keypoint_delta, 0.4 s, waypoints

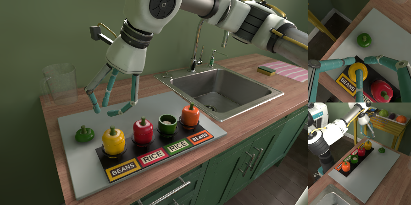R -111 276 398, -38 91 14, 73 20 66, 22, tips 0 -17 199, 15 9 199, -15 9 199. Camera 444, 3 53 85, 100 -6 0

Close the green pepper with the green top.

R426579554481488490479493502t500500500i500500500m501499500
